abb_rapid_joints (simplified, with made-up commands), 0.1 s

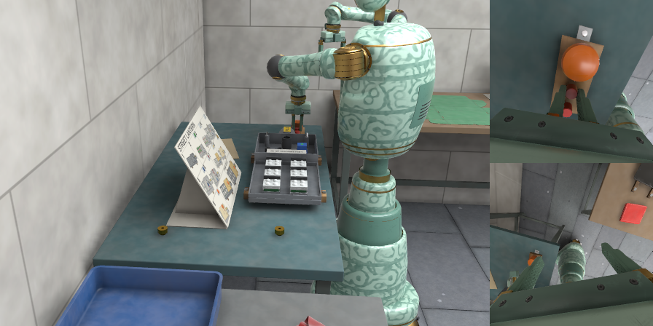R joints 125 71 -111 105 -118 116 -156, 419 -398 309, 1 0 -100, -50 -87 -1, 110. L joints 86 -3 -114 79 107 -77 46, 403 -62 41, 0 0 -100, -87 -50 1, 21. Torso joints 400. Base. Camera -667 1864 792, 53 -75 -39, -82 -58 0
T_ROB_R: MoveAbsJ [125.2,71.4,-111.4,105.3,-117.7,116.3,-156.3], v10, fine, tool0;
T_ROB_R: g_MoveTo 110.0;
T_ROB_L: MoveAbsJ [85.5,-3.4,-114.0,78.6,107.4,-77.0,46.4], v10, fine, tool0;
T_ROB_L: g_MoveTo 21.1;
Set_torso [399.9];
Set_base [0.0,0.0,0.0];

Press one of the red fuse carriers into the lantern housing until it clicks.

T_ROB_L: MoveAbsJ [85.5,-3.4,-113.9,78.6,107.5,-77.0,46.3], v10, fine, tool0;
T_ROB_L: g_MoveTo 0.0;
Set_base [-0.1,0.2,0.0];
